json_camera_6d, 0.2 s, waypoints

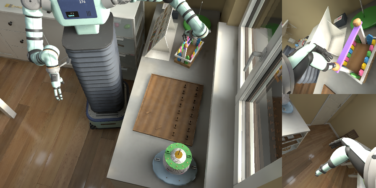R -419 -18 1243, 3 52 85, 5 85 -52, 81, tips 13 -10 103, 18 89 104, 3 90 105. L 312 -355 1578, 3 52 86, 57 70 -44, 13, tips 13 -27 105, 18 -53 105, 4 -53 105. Base. Camera 1405, -3 -52 -85
{"right": {"position": [-0.419, -0.018, 1.243], "rotation": [0.999, -0.052, 0.001, 0.045, 0.853, -0.520], "gripper": 0.081, "thumb": [0.013, -0.010, 0.103], "index": [0.018, 0.089, 0.104], "middle": [0.003, 0.090, 0.105]}, "left": {"position": [0.312, -0.355, 1.578], "rotation": [0.824, -0.498, 0.270, 0.565, 0.696, -0.443], "gripper": 0.013, "thumb": [0.013, -0.027, 0.105], "index": [0.018, -0.053, 0.105], "middle": [0.004, -0.053, 0.105]}, "base": [0.000, 0.000, 0.000]}

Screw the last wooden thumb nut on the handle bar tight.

{"right": {"position": [-0.419, -0.018, 1.243], "rotation": [0.999, -0.052, 0.002, 0.045, 0.853, -0.520], "gripper": 0.081, "thumb": [0.013, -0.010, 0.103], "index": [0.018, 0.089, 0.104], "middle": [0.003, 0.090, 0.105]}, "left": {"position": [0.308, -0.351, 1.573], "rotation": [0.824, -0.498, 0.271, 0.566, 0.696, -0.443], "gripper": 0.039, "thumb": [0.013, -0.014, 0.105], "index": [0.018, -0.065, 0.106], "middle": [0.004, -0.066, 0.106]}, "base": [0.000, 0.000, 0.000]}
